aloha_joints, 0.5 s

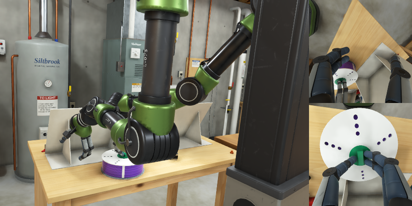R joints -26 31 49 -34 -95 -67, 586 -34 947, -1 6 -100, -7 100 6, 17, tips 0 -18 146, 12 17 147, -12 17 147. L joints -7 -6 102 -30 -44 -135, 558 201 1002, 34 -2 -94, 87 39 30, 99, tips 0 82 142, 12 -34 147, -12 -34 147. Torso joints 830. Base. Camera -352 569 1379, 77 -62 -17, -62 -78 7
[-0.129, -0.106, 1.776, -0.520, -0.760, -2.350, 0.79, 0.000, 0.082, 0.142, 0.012, -0.034, 0.147, -0.012, -0.034, 0.147, -0.453, 0.541, 0.861, -0.589, -1.652, -1.164, 0.14, 0.000, -0.018, 0.146, 0.012, 0.017, 0.147, -0.012, 0.017, 0.147, 0.830, 0.000, 0.000, 0.000]

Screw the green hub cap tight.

[-0.129, -0.106, 1.775, -0.519, -0.760, -2.350, 0.79, 0.000, 0.082, 0.142, 0.012, -0.034, 0.147, -0.012, -0.035, 0.147, -0.452, 0.541, 0.858, -0.586, -1.650, -1.163, 0.00, 0.000, -0.007, 0.143, 0.012, 0.009, 0.145, -0.012, 0.008, 0.144, 0.830, 0.000, 0.000, 0.000]
